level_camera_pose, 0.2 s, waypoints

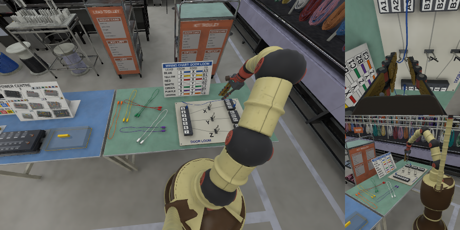R 381 715 628, -25 97 5, 9 7 -99, 26. Base. Head -13 57. Camera 895, 0 84 54, 100 0 0
R595679407475597505509507401026 B500500500 E500500

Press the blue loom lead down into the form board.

R595680410477597489508490401026 B500499500
